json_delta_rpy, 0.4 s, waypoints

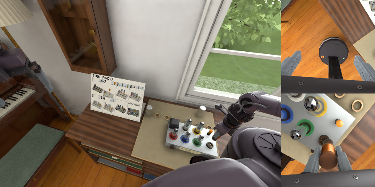R 176 -553 174, 0 0 -100, -8 -100 0, 31. L 493 137 550, 0 0 -100, 0 -100 0, 110. Base. Head -29 46. Camera 124 -41 800, 61 -33 -72, -48 -88 0

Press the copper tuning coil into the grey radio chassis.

{"right": {"position": {"x": -10.9, "y": 15.1, "z": -37.0}, "rotation": {"roll": 0.2, "pitch": 0.0, "yaw": 0.0}, "grip": 0.15}, "left": {"position": {"x": 0.2, "y": -0.2, "z": -0.8}, "rotation": {"roll": -0.1, "pitch": -0.1, "yaw": 0.0}}, "base": {"forward": -0.1, "left": 0.0, "turn_left": 0.0}, "head": {"pan": 0.1, "tilt": 0.0}}
